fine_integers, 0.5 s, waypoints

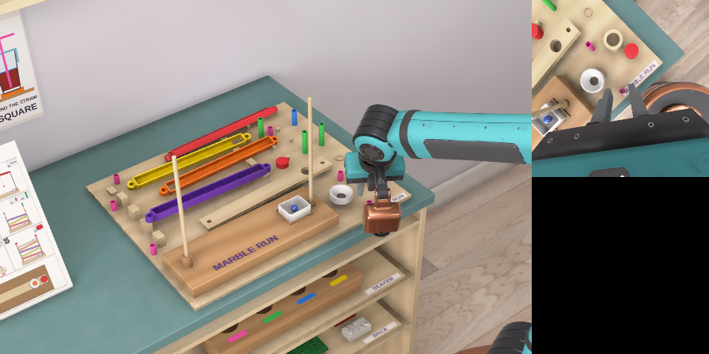R 454 35 68, 33 -24 -91, -59 -81 0, 29. Camera -530 1051 1209, 63 -48 -62, -63 -77 -4
45398,3493,6777,28057,-9140,5999,2861

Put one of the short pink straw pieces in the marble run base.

45297,3590,3220,28060,-9130,6001,2861
